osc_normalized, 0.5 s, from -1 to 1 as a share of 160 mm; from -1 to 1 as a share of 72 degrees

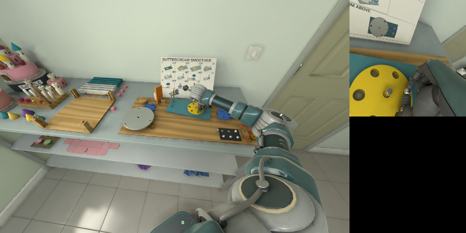R 537 -480 27, 2 -3 -100, 27 -96 3, 3, tips 18 33 106, 18 58 108, 7 45 65, -10 42 57, -22 41 52. Base. Head -29 46. Camera 123 -44 554, 61 -33 -72, -48 -88 0

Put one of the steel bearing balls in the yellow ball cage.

[0.000, 0.000, 0.000, 0.000, 0.000, 0.000, 0.71, 0.004, -0.056, -0.001, -0.007, 0.069, -0.002, 0.000, -0.007, 0.025, 0.001, -0.008, 0.014, -0.003, 0.003, 0.011, 0.000, 0.000, 0.000, 0.000, 0.000]
